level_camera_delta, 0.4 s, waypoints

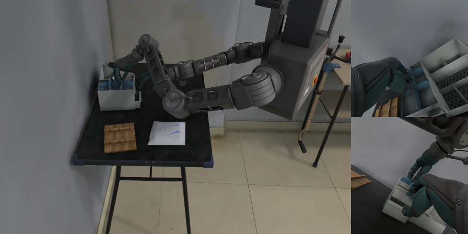R -139 873 1357, -63 77 -10, -77 -64 -5, 36, tips 15 21 125, 21 72 125, 4 73 125, -12 72 122. L -249 811 1347, -17 98 -8, 96 18 19, 0, tips 15 -42 124, 23 -52 126, 3 -56 126, -13 -48 121. Base. Camera 1737, 1 61 79, 100 -2 0

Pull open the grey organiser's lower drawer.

R497503496500500500486t500505499i500495499m500496499r500498500 L502506499500500499500t505481493i498512494m501508496r500500500 B500500500
